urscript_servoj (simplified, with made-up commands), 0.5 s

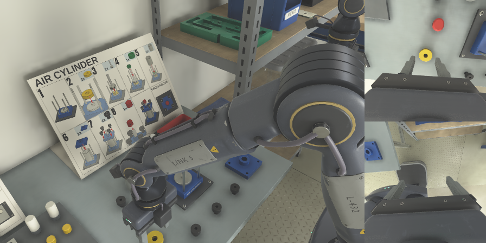R joints -33 -5 -20 110 -21 80 18, 329 -235 207, 0 0 -100, 0 -100 0, 110. L joints -8 26 -33 100 -6 50 -18, 438 362 44, 0 0 -100, 0 -100 0, 53. Torso joints 424. Base. Camera 141 588 650, 53 -58 -62, -74 -67 -1
right: servoj([-0.5744, -0.0842, -0.3424, 1.9268, -0.3748, 1.3928, 0.3199])
right: rq_move(0)
left: servoj([-0.1373, 0.4552, -0.5821, 1.7432, -0.1011, 0.8752, -0.3205])
left: rq_move(133)
set_torso([0.424])
set_base([0.000, 0.000, 0.0000])

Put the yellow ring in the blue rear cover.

left: servoj([-0.0964, 0.5177, -0.5615, 1.7563, -0.0762, 0.7978, -0.3358])
set_base([0.000, 0.000, 0.0001])
